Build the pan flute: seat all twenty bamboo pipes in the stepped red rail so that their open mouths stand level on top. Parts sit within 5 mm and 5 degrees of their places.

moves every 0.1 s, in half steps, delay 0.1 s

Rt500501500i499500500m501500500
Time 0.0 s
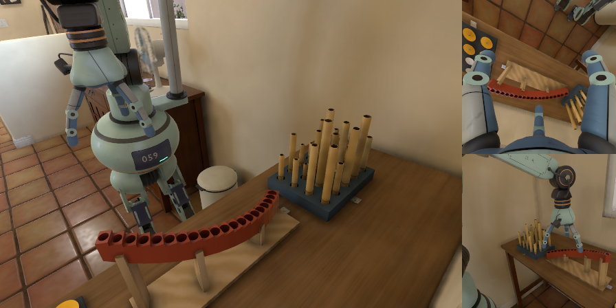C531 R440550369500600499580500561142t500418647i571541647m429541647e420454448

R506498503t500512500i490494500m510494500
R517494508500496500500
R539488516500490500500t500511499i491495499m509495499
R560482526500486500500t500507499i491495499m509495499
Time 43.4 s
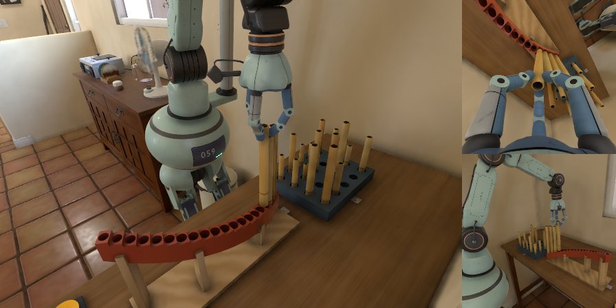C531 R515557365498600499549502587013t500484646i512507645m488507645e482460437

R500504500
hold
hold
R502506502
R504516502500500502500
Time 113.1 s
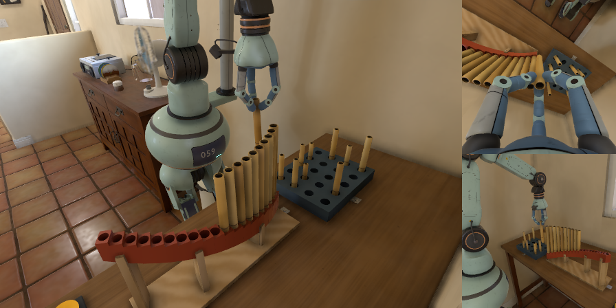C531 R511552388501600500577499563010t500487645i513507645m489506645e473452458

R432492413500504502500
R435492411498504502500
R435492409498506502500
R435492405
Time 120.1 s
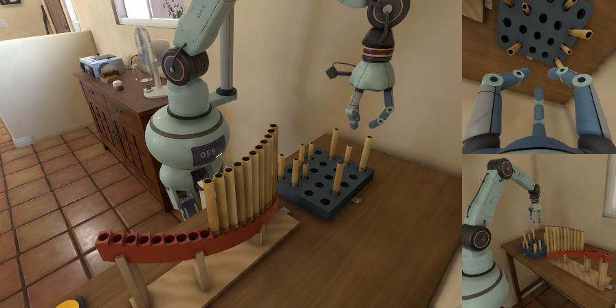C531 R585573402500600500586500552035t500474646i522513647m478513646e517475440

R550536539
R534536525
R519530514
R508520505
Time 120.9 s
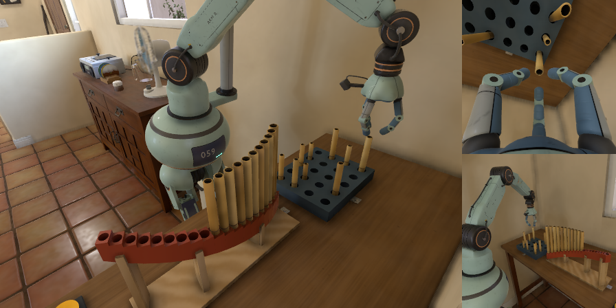C531 R596583410501600500586500552035t500474646i522513647m478513646e524481440

R500510500
R498522502
R498534502
R500540502
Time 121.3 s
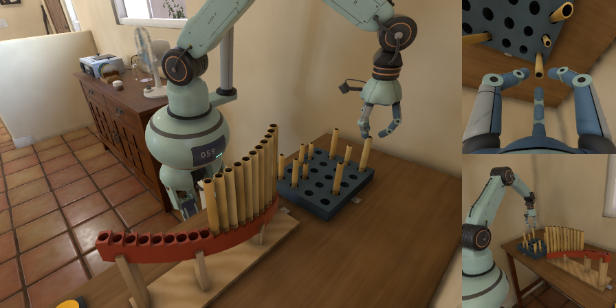C531 R595587410501600500586500552035t500474646i522513647m478513646e525482440

R500534500
R500522500
R500510500
hold
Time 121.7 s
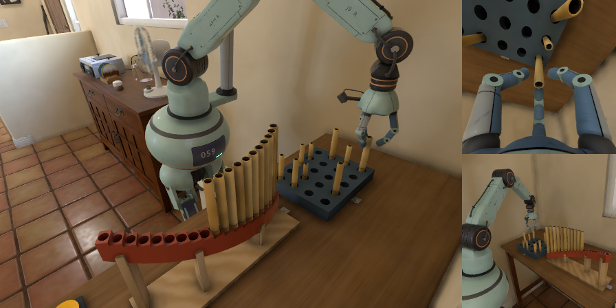C531 R595592410501600500586500552035t500474646i522513647m478513646e526484439

hold
Rt500505500i495497500m504498500
Rt500512500i490494500m510495500
Ri490494500m510495500
Rt500502499i497498498m502499499
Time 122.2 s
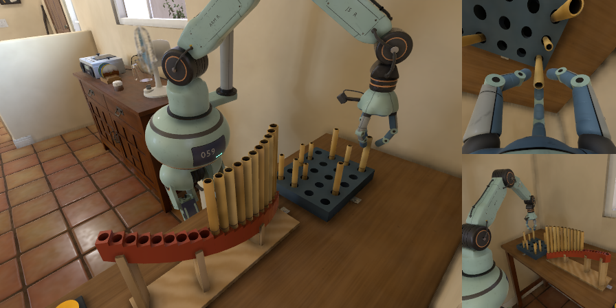C531 R595592410501600500586500552021t500482647i516510647m483510647e526484439

Rt500507497i490494495m509494496
Rt500503499i496498498m503498499
Rt500509497i489494495m511494495
Rt500514493i483490490m518490489
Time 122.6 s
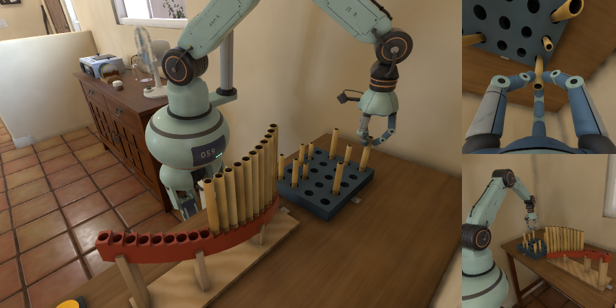C531 R595592410501600500586500552013t500486646i512507645m487508646e526484439

Rt500516491i480488487m521488486
R500488500t500515492i481489488
R500472500i481490488m520488487
R500452500i481491488
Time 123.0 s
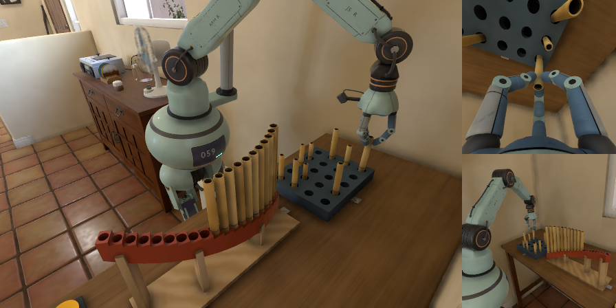C531 R595590410501600500586500552010t500487645i510505645m488507645e526483440

R496438498
R485436492
R467442487
R442448476
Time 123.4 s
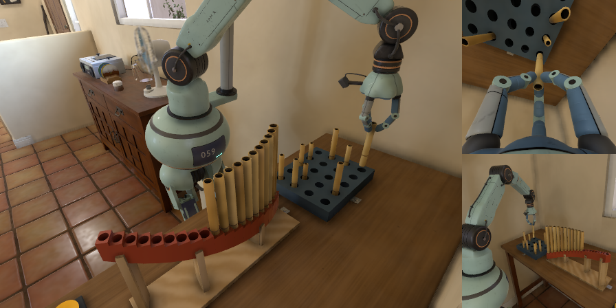C531 R593578409501600500585499552010t500487645i510505645m487507645e519477441

R421452466
R411460463
R408466459
R408470453
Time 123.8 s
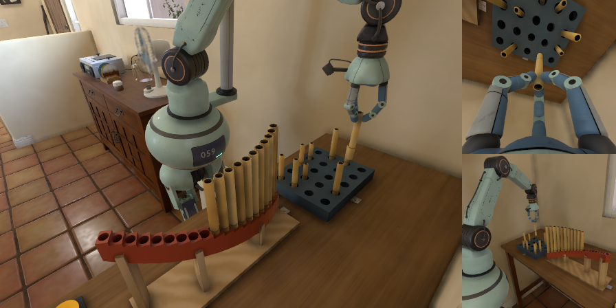C531 R576568402501600500585499552010t500487645i510505645m487507645e505467441

R411470445
R418472439
R422474432
R429476427
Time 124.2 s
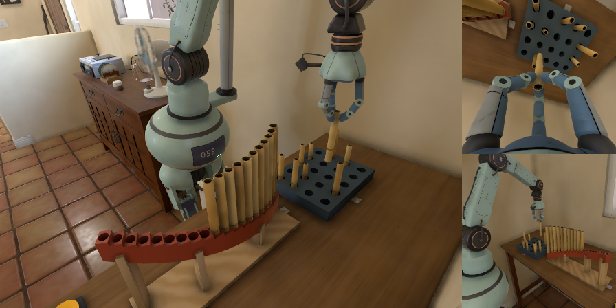C531 R557562390501600500585499552010t500487645i510505645m487507645e495463440

R430476421500500502500
R432476421
R432476419500500502500
R432478419i481492488
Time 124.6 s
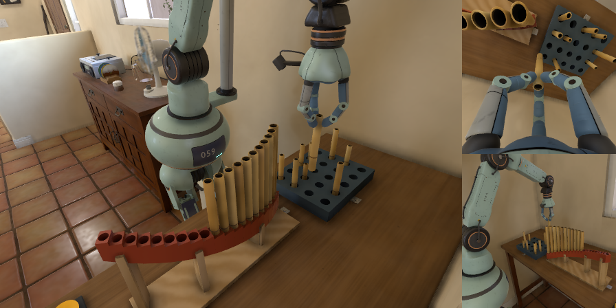C531 R541556372501600500585499552010t500487645i510505645m487507645e490463435

R430482419
R430484421
R428486420
R427488422
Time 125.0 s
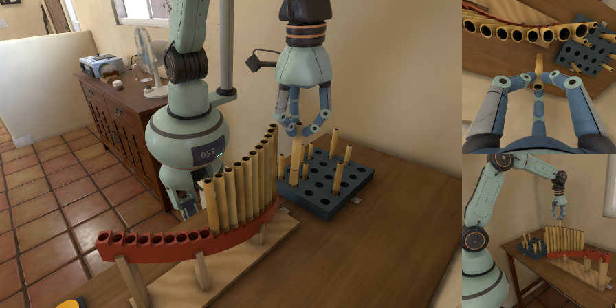C531 R528553357501600500585499552010t500487645i510506645m487507645e488465430

R427490422
R425490422
R423490424
R421490426
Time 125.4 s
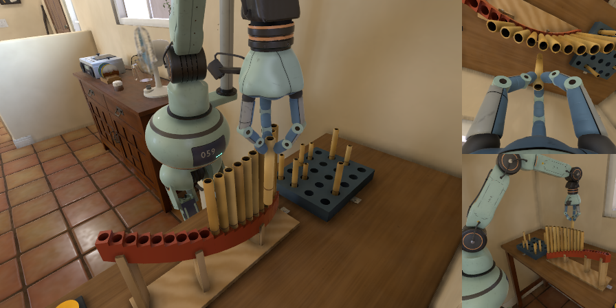C531 R510550338500600500585500552010t500487645i510506645m487507645e483471417

R420490432
R423492444
R429494463
R441496488
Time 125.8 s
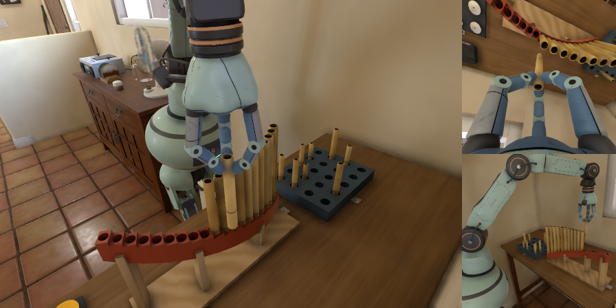C531 R493548324500600500585500552010t500487645i510506645m487507645e477477409

R451500511
R463506528
R474512538
R487516529
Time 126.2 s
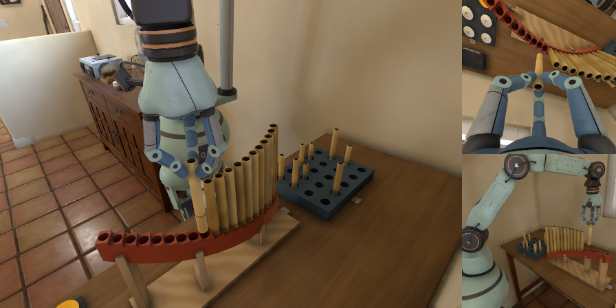C531 R483549327500600500585500552010t500487645i510506645m487507645e474472414

R496516516
R500512504m521488486
R500506500
R500504500
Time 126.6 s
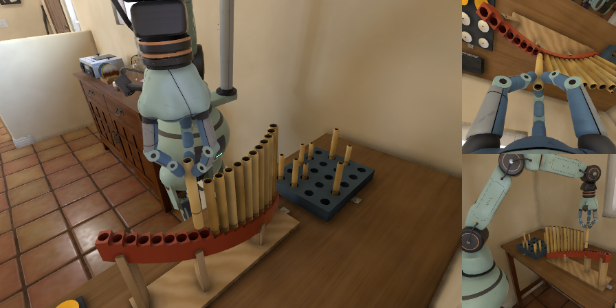C531 R482551330500600499585500552010t500487645i510506645m487507645e473471415

hold
hold
hold
R504504504
R507508507498500498500
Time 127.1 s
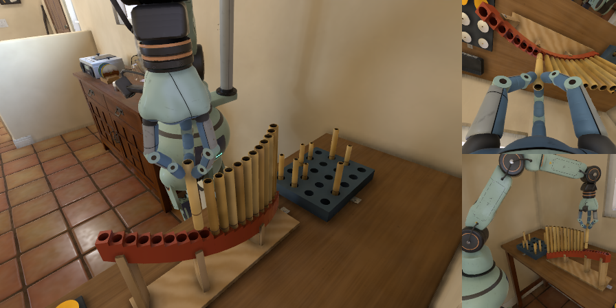C531 R482552330500600500585500552010t500487645i510506645m487507645e473471415

R507508507496500498500t499514492i481493488
R506508505
R504512502498500500500
R502518500
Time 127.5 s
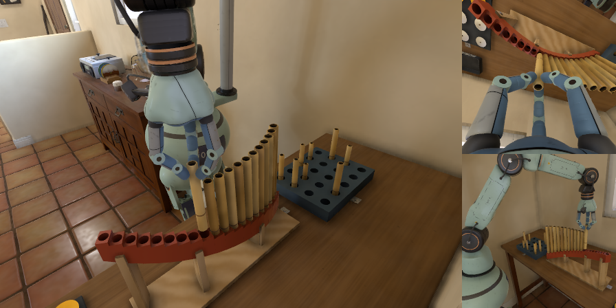C531 R483554331501600498585500552010t500487645i510506645m487507645e474470417

R500520500
R500518500
R500512500
hold
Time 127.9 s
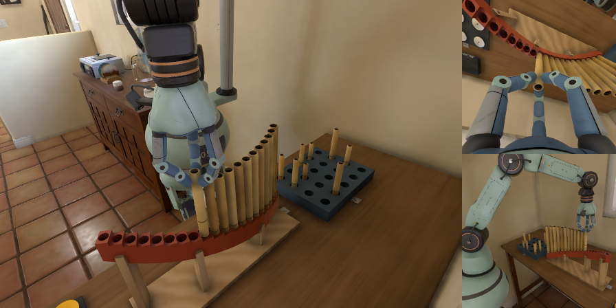C531 R483558332501600498585500552010t500487645i510506645m487507645e474470416

hold
hold
R500506502
R500516504498500500500
R500524502t499514493i481492489m522489486
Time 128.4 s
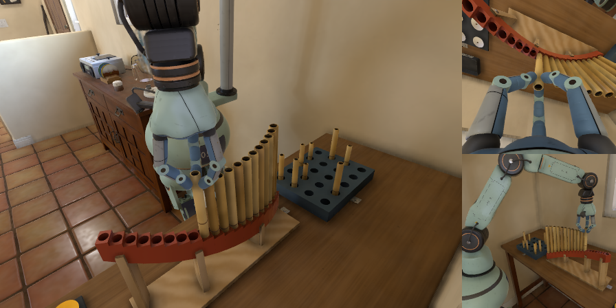C531 R483559332501600497585501552010t500487645i510506645m487507645e474470416

R500528502
R500526500
R500520500
hold
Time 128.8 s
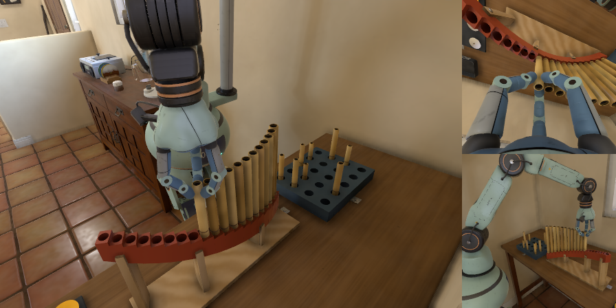C531 R483564332501600497585501552010t500488645i510507645m488508645e474471415

R500504502
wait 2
Rt499507497i490496495m511494494
R500502500t500501500i499500500m501500500
R500500500t500498500i502501500m498501500
R500496500t500496500i503502500m497502500
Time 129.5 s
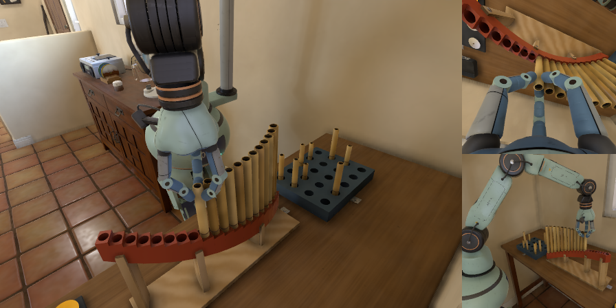C531 R483565332501600496585501552012t500487646i511507646m486509646e474471415

R500486500t500490500i509505500m492504500
R500472500t500489500i510506500m491505500
R504460504t500492501i508504501m495503501
R509456511
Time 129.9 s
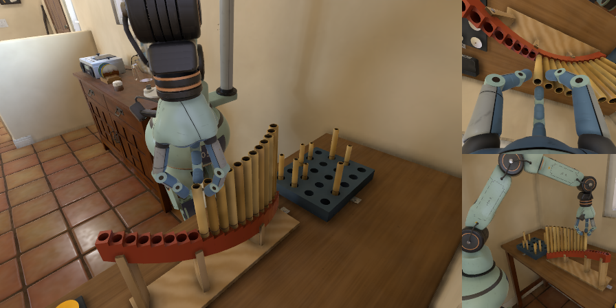C531 R483560332501600497585501552033t500475646i520512646m478513646e474470417

R528460525
R546470543m500499500
R564482559
R577490570500502500500
